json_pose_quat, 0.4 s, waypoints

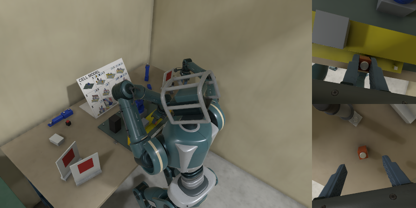R 549 -539 75, -1 -1 -100, 91 -41 0, 68. L 298 -31 134, 28 8 -96, 27 -96 0, 19. Base. Camera -337 567 1029, 55 -51 -65, -62 -78 9
{"right": {"position": [0.549, -0.539, 0.075], "rotation": [0.001, 0.840, 0.543, -0.005], "gripper": 0.068}, "left": {"position": [0.298, -0.031, 0.134], "rotation": [0.020, -0.980, -0.133, -0.147], "gripper": 0.019}, "base": [0.000, 0.000, 0.000]}

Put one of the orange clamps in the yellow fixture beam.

{"left": {"position": [0.298, -0.031, 0.140], "gripper": 0.015}}
